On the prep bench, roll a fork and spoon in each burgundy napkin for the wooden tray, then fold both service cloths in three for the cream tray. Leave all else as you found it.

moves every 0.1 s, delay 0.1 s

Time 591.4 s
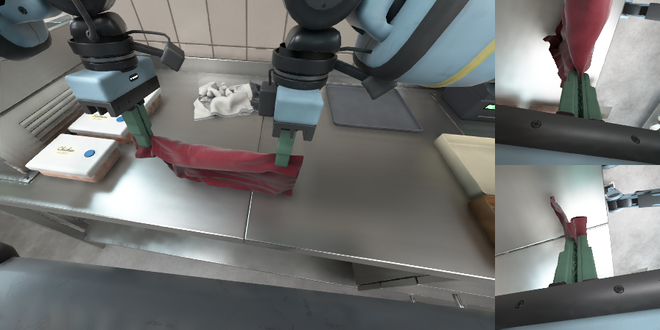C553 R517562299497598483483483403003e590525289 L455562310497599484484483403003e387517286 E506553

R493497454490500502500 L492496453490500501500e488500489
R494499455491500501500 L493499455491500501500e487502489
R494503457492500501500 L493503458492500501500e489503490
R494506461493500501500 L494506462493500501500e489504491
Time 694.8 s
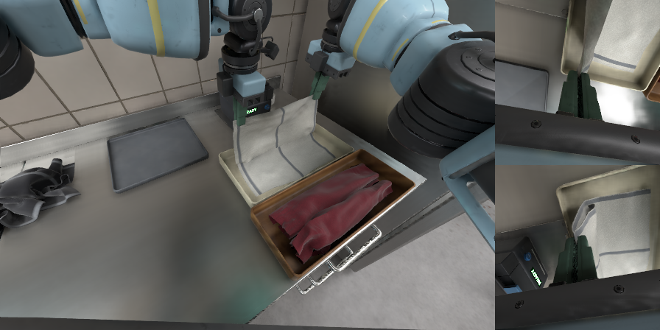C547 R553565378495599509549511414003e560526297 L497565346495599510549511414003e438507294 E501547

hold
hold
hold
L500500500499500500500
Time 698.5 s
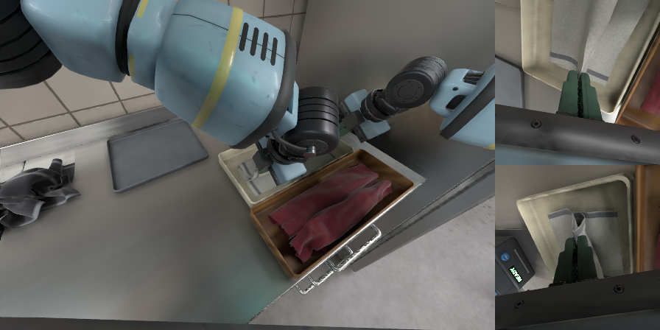C547 R566585356476588542543548424003e625536272 L510585324476588542543548424003e455502289 E501547

R506518491501501501500 L504519492502501501500e507512505
R504519494501501501500 L503518495e502518509
R502517496 L502517498
R501514498 L501514499
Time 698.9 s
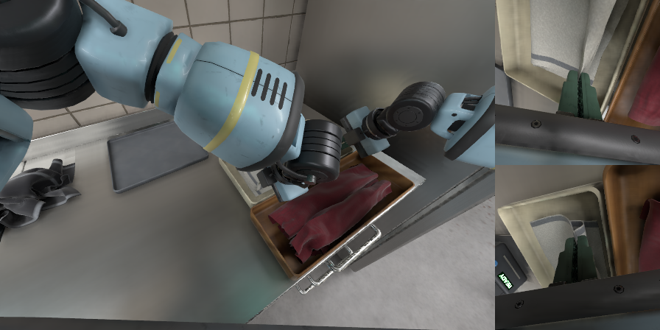C547 R568594353476587544541550424003e629539268 L512594321476587544541550424003e458507292 E501547

R501511499 L501511499
R501506499 L500506500
hold
hold
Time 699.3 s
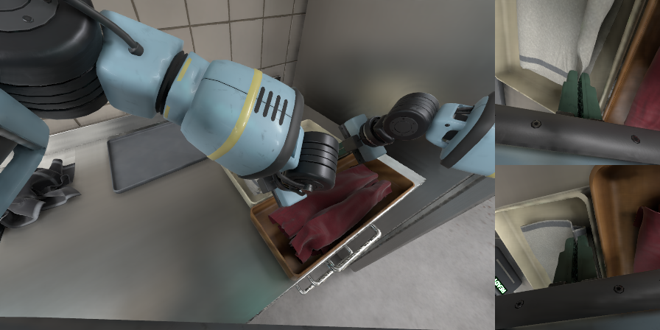C547 R569597352476587544542550424003e629541268 L512597321476586544541550424003e459510293 E501547

hold
R500500501500500500505 L500500500500500500505
R499499501500500500509 L500500501500500500509
R499498501 L499499502
R499498502500500500504 L499498502500500500504
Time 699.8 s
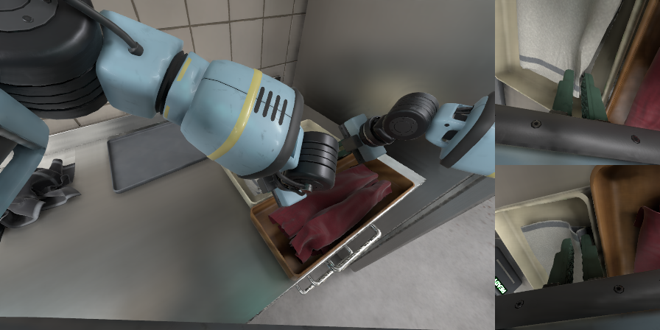C547 R569598352476587544542550424012e629541268 L512597321476586544541550424012e459510293 E501547

R499498502 L499497501
R500497500 L500496500
R501494498 L501494498
R502491496 L502492496
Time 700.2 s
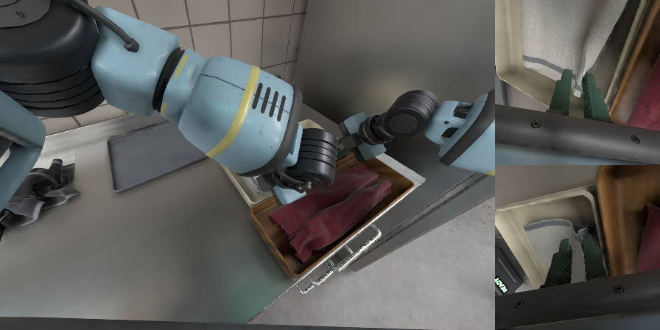C547 R568597353476587544542550424016e629541268 L512597322476587544541550424016e458510293 E501547

R503488494 L503489494
R503486494500500500503 L503486494499500499503
R502485496497499498500 L502484496497499498500
R501484497493498496500 L500483497494498497500
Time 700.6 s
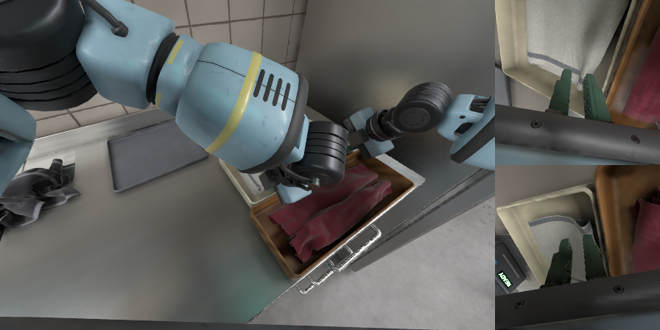C547 R569592351476587544541550424016e630539266 L513592320476587544542550424017e458507291 E501547

R500480498491497494500 L500480498491498495500
R500476498490497493500e487481514 L499476498489497494500
R498472498488498493500e481478516 L497472498488498493500e489497502
R495470498487499493504e477477518 L495470499488499493504
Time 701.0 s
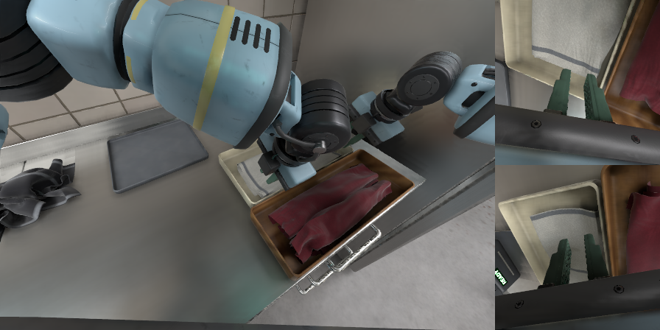C547 R570583349482593532548537420019e626533271 L513582318481593531548537420019e451505292 E501547

R491469500488500492500 L491469500488500492500
R489469503489500492500 L488468502488500492500
R488472504490500493500 L487471504490500494500
R490478503492500495500 L489478504492500496500
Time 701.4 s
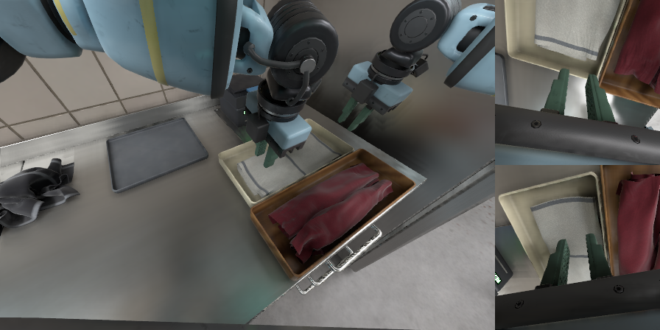C547 R566568349492599514551516416023e615523279 L510568318492599514551516416023e440503292 E501547

R494487501496500497500 L494488502495500498500
L499496500
L500500500500500500500
L500500500
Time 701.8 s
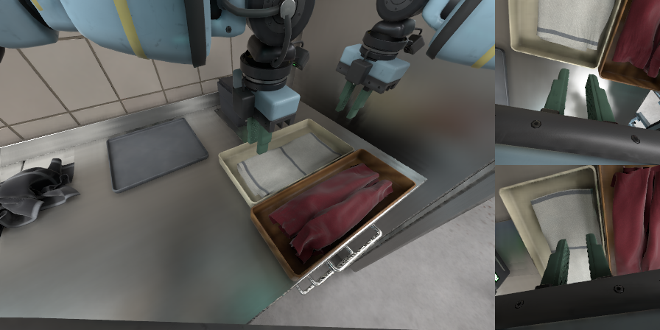C547 R563561350497600506552507415023e607519283 L507561319496600506552507415023e435503292 E501547

B500500501
L500500500 B498503507
B496507519
B493511533
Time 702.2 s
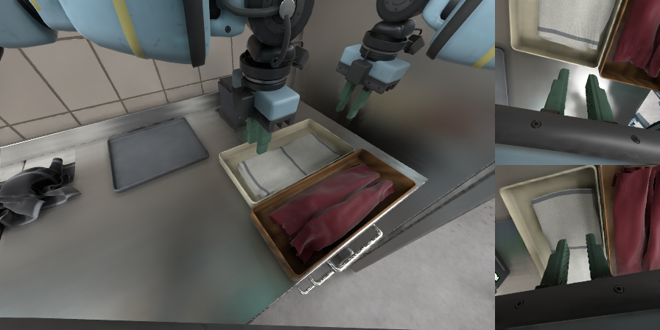C547 R563562350497600507552507415023e607519283 L507561319496600506552507415023e435503292 E501547

B489515545
R498499500 B486518555
R499499499500500500500 B485521563
B483523569
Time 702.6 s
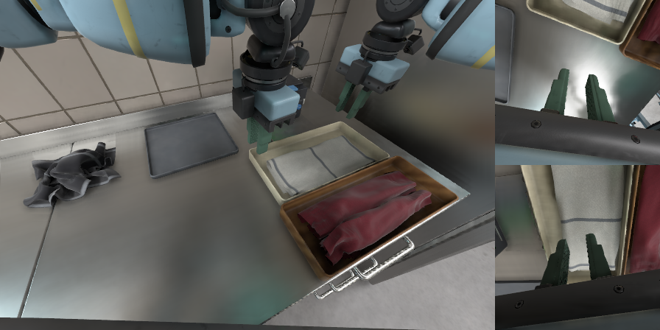C547 R563562350497600506552507415023e607519283 L507562319496600506552507415023e435503292 E501547

B482524572
B482524573
B483523571
B484521567
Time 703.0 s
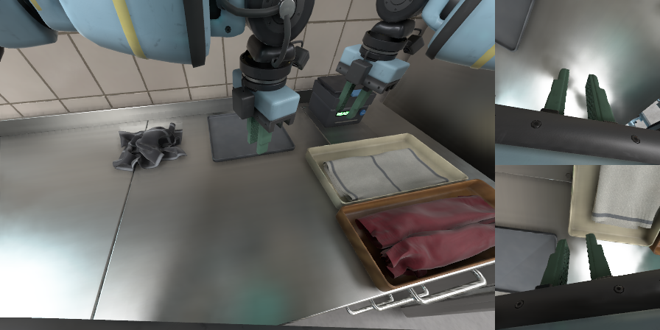C547 R563562350497600506552507415023e607519283 L507561319497600506552507415023e435503292 E501547

B486519560
B488517551
B491513539
B494509527
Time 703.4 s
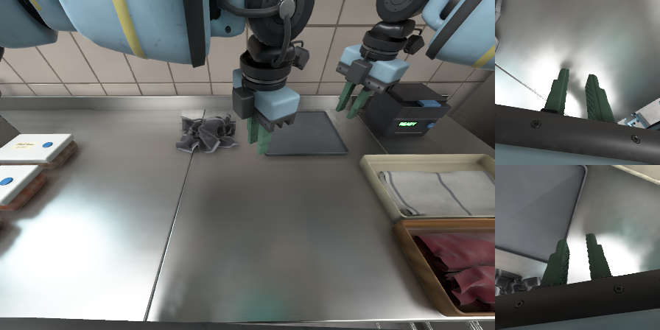C547 R563561350497600506552507415023e607519283 L507561319497600506552507415023e435503292 E501547

B497504513
hold
hold
hold
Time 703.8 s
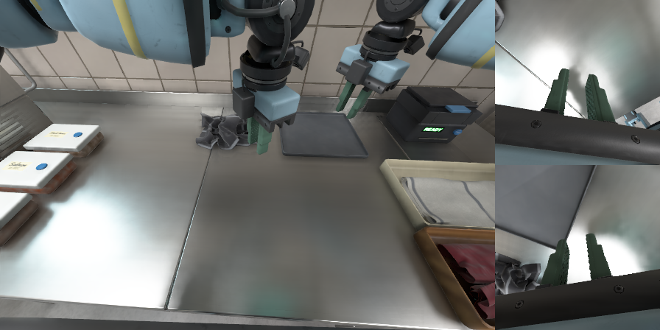C547 R563561350497600506552507415023e607519283 L507561319497600506552507415023e435503292 E501547

hold
hold
E502498
E506495
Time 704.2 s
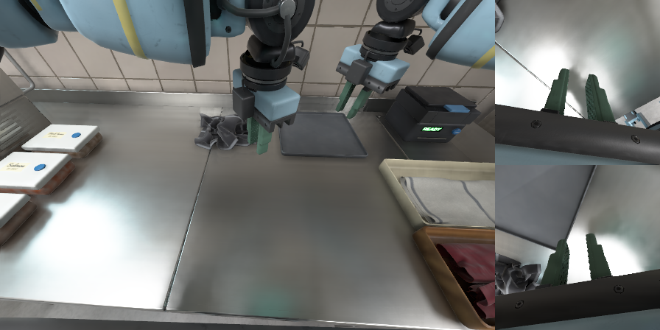C547 R563561350497600506552507415023e607519283 L507561319496600506552507415023e435503292 E501547

E507493
hold
hold
hold
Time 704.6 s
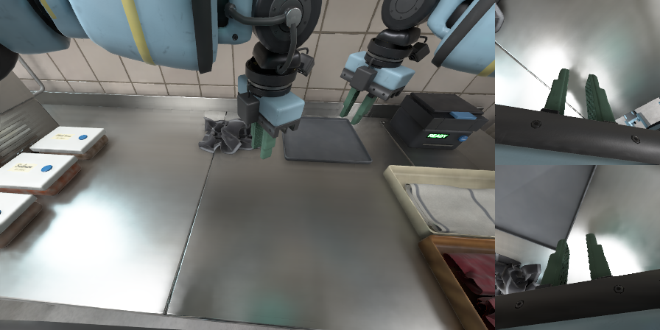C546 R566562348497600507550507414023e608520280 L509562319497600506550507413023e436504293 E503546

hold
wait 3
R497502501500504500500 L496501499500504500500
R493503502500508501500 L491502499500507500500
R490504503500509501500 L488503499500509501500
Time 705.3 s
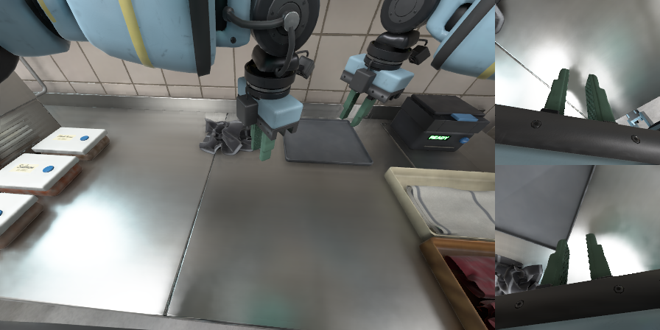C546 R566562348497600507547507412023e608520280 L508562319497600506547507412023e436504293 E503546

R489505503500510501503 L487503499500510501503
R489505503500512501500 L486503498500511501500
R488505503500513502500 L485503498500512501500
R486506504500513502500 L484504498500513501500
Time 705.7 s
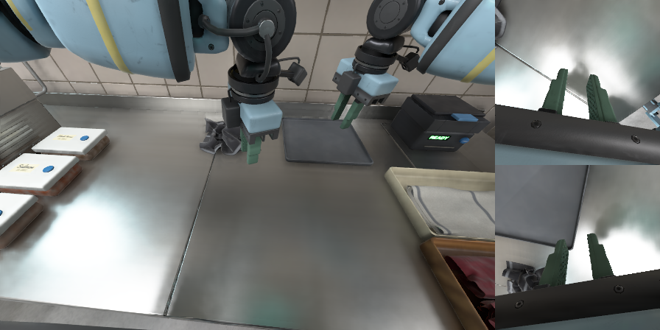C546 R561565350496600507530508405026e605520282 L502564318496600507531508405026e430505294 E503546

R486506504500514502500 L483504498499513501500
R485506504500515502500 L482504498499514501500
R485507504501515502500e491498505 L481504497500515501500
R484507504501516502500 L481504497500516501500
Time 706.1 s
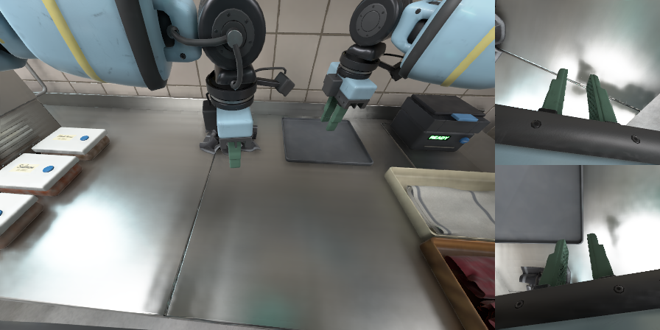C546 R554568351495600509508509401026e602521284 L494565317496600507510507401026e422507293 E503546

R483507504500516502500 L480504498500516501500
R483508505500517502500 L479505498500516501500
R483508505500518502500 L479505498500516501500
R483508505500518502500 L479505497500517501500e480504494
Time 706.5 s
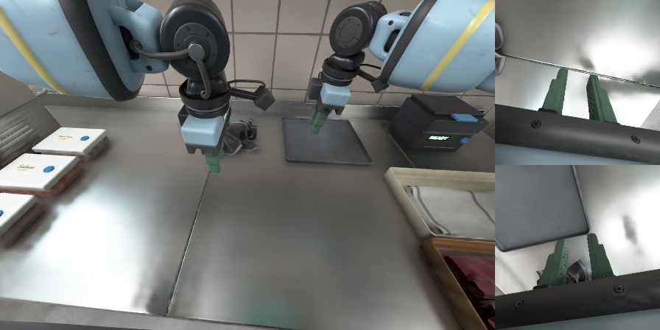C546 R548571353495599511486510402026e597522287 L486567316497600508488507401026e413510292 E503546

R483508505500517502500 L478505497499517502500
R482508505500518502500 L478505497500517502500
R482508505500518502500e486499504 L478505497500518501500
R482508505500518502500 L478505497499518501500
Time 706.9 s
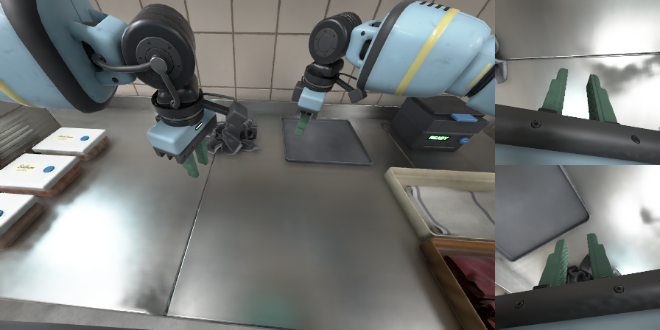C546 R539575356495599512455509411026e591523290 L475570314497600508459507409026e404513290 E503546

R482507505500518503503 L478505497499517502503
R482508505500518502500 L478505498500517502500
R483508505501518502500 L478505498500517501500
R482508504501518502500 L478505497500517501500
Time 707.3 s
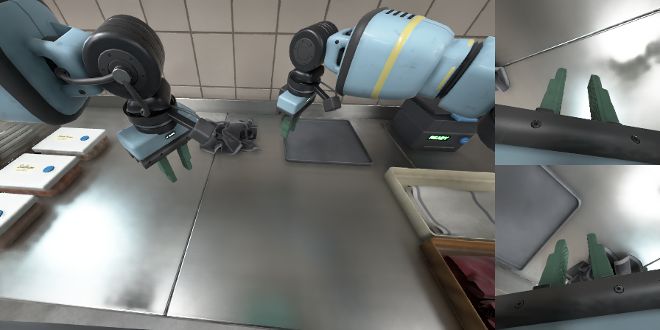C546 R531578358496599514432508427026e584524292 L466572313497600508436505423029e394517286 E503546

R483508504500518502500 L479505497500517501500e482506488
R483507505500517502500e482501503 L480504497500516501500e483503487
R484507505500516502500e483500503 L480504497500516501500e483506487
R484506504500516502500 L480504498500515502500
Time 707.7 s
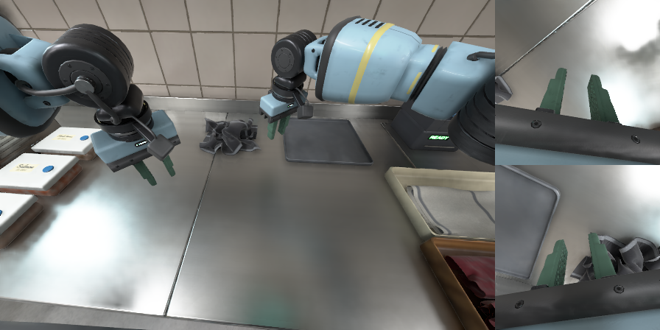C546 R523581360497599516415506448029e577525294 L456574312499600509418504442029e386520280 E503546

R485508504500516502500 L481505498499515502500
R486507504501515502500 L482504498499514501500
R486506504500514502500 L482504498500513501500
R487506504500513501500 L483504497500513501500
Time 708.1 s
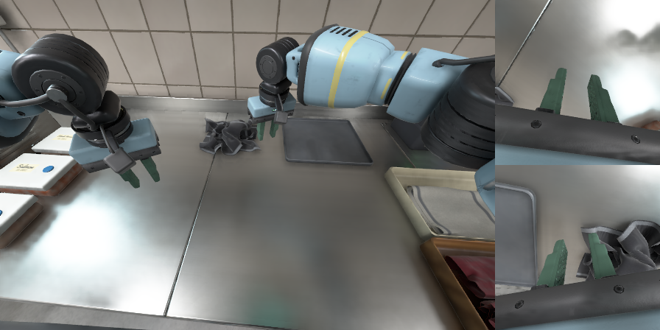C546 R517584362498599517405503470029e569526295 L448576311499600508407502462029e379523275 E503546

R487506503500513501500 L485504497500512501500
R489505503500512501500 L486503498500511501500
R490505503500511501500 L487502499500511501500
R491505503501510501500 L489502499500510501500
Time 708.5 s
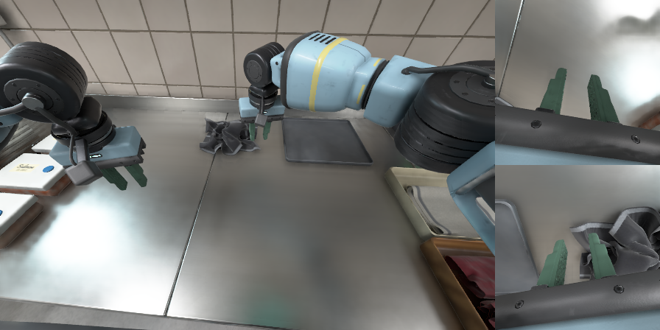C546 R512586363500599517401502487029e562529296 L442577310499600509402501478029e373527270 E503546

R492504502501508501500 L490503499500508501500
R495502501500504501500 L494502499
hold
hold
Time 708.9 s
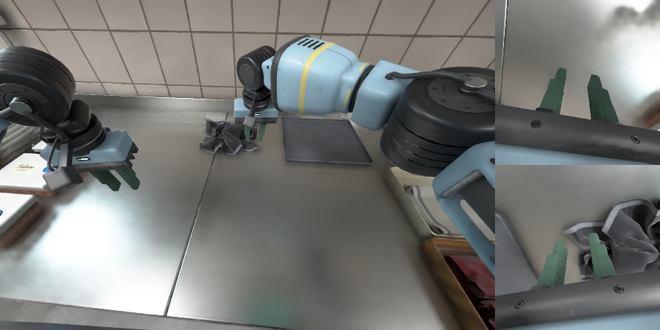C546 R509588364500598517400500499029e558530296 L438578309499600509401500490029e371528267 E503546

R500500500500500500500
hold
hold
R500506501
R500512502
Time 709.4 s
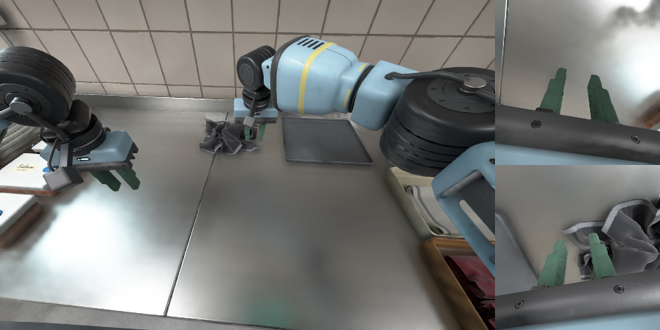C546 R509588364500598517400500499029e558530296 L438578309499600509401500489029e371528267 E503546

R499516504
R498517505e492507500
R498519504
R499518504
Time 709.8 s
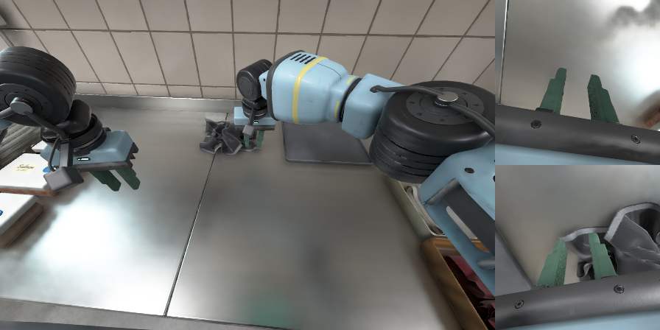C546 R508595366500599517400500498029e556534296 L438578310499600509401500489029e371528267 E503546

R499517504 L500500500
R499513504
R499507502
R499503500
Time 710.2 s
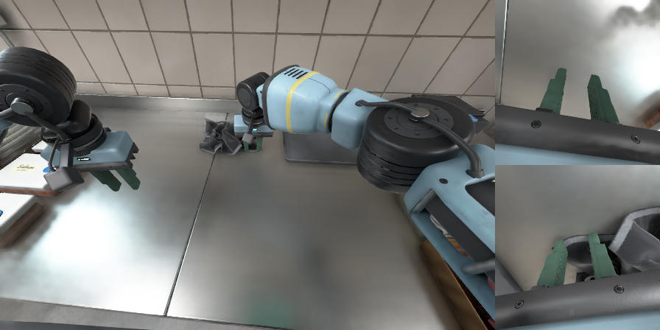C546 R508602368500598517400500498029e553539296 L438578310499600509401500489029e371529267 E503546

hold
hold
R499503500500500500497
R498503500500500500492
hold
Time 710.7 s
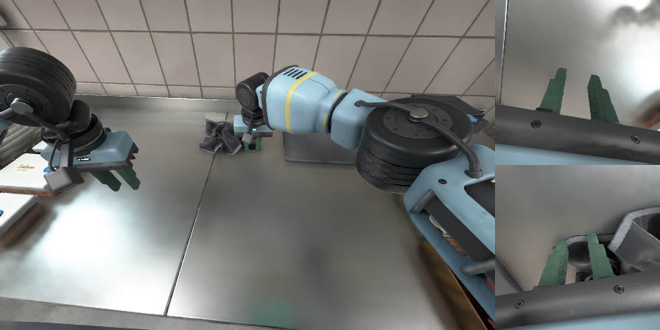C546 R508602368500598518400500499026e552539296 L438578310499600509401500489029e371529267 E503546

R499503500500500500496
R498503500
R498503499499500500495
R498503499
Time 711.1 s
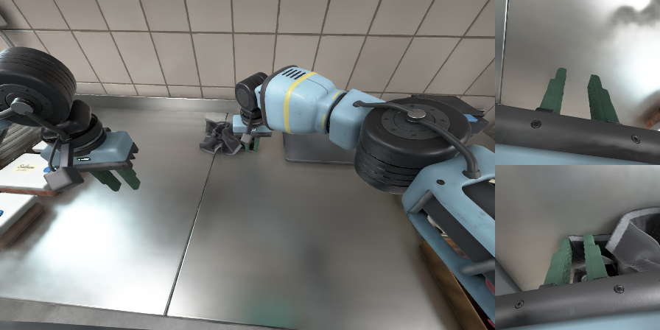C546 R507602368500598518400500498013e552539296 L438578310499600509401500489029e371529267 E503546

R498503500500500500497
hold
R498503500500500500497
hold
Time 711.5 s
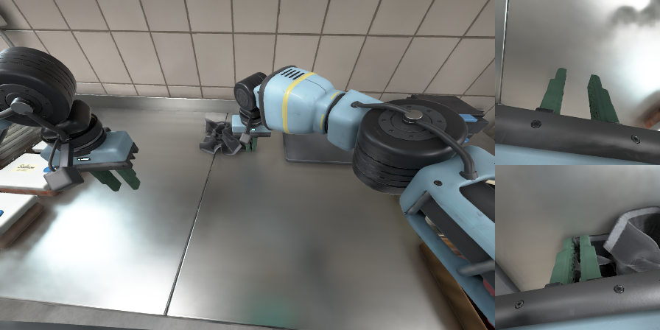C546 R506602368500598518400500499009e551539296 L438578310499600509401500489029e371529267 E503546

R498503499
R498503499
R498503500
R498503500
